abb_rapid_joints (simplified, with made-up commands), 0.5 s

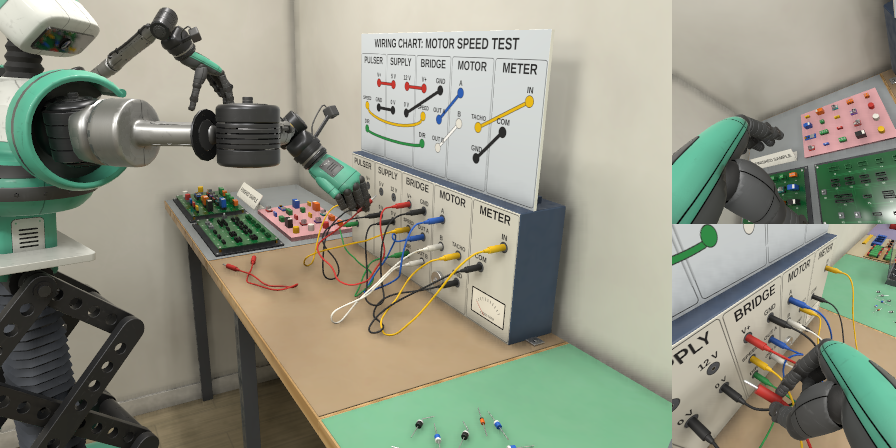R joints 101 67 -101 111 45 -92 152, 547 -373 169, 53 2 -85, -7 -100 -7, 0, tips 16 36 124, 16 58 125, 7 45 63, -10 43 56, -22 42 51. L joints 98 40 -61 108 65 -101 58, 512 113 353, 0 0 -100, -100 0 0, 96, tips 15 12 123, 21 -106 124, 4 -106 125, -13 -107 122, -28 -104 102. Torso joints 253. Base. Camera -320 -1164 510, 67 67 -31, 70 -71 -1
T_ROB_R: MoveAbsJ [100.5,66.8,-100.8,111.4,45.5,-92.4,152.4], v10, fine, tool0;
T_ROB_R: g_MoveTo 0.0;
T_ROB_R: Set_thumb [15.6,36.3,123.8];
T_ROB_R: Set_index [15.9,57.6,125.2];
T_ROB_R: Set_middle [6.8,45.1,63.1];
T_ROB_R: Set_ring [-9.9,43.2,55.9];
T_ROB_R: Set_little [-21.7,41.7,51.1];
T_ROB_L: MoveAbsJ [97.7,40.2,-61.1,107.7,65.3,-100.9,58.2], v10, fine, tool0;
T_ROB_L: g_MoveTo 96.0;
T_ROB_L: Set_thumb [15.1,12.0,123.1];
T_ROB_L: Set_index [21.1,-105.7,124.2];
T_ROB_L: Set_middle [4.0,-106.2,125.3];
T_ROB_L: Set_ring [-12.5,-106.9,121.6];
T_ROB_L: Set_little [-28.1,-104.4,102.2];
Set_torso [252.9];
Set_base [0.0,0.0,0.0];

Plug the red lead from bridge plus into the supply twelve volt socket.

T_ROB_R: MoveAbsJ [100.3,59.5,-94.9,93.6,64.5,-94.5,145.7], v150, fine, tool0;
T_ROB_R: Set_thumb [16.7,45.4,120.9];
T_ROB_R: Set_index [17.2,47.6,121.9];
T_ROB_R: Set_ring [-10.0,43.4,55.5];
T_ROB_R: Set_little [-21.2,41.4,51.5];
